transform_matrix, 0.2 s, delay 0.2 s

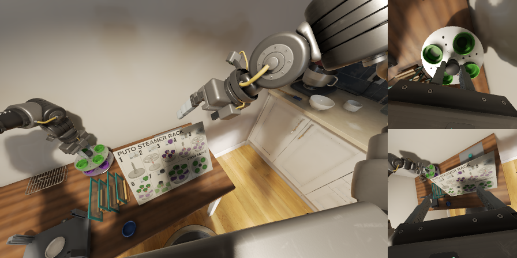R 394 -79 1302, 39 50 -77, 27 -87 -42, 110. L 590 464 957, -1 0 -100, 94 -35 0, 31. Base. Camera 128 -14 1538, 67 -12 -73, -18 -98 0
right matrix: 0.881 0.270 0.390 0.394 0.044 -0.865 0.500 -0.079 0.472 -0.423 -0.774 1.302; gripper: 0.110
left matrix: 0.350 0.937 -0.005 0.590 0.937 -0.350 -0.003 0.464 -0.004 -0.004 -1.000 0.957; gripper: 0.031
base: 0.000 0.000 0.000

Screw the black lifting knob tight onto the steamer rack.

right matrix: 0.881 0.270 0.389 0.394 0.044 -0.865 0.500 -0.078 0.472 -0.423 -0.774 1.301
left matrix: 0.814 0.580 0.003 0.590 0.580 -0.814 -0.002 0.465 0.001 0.003 -1.000 0.956; gripper: 0.042
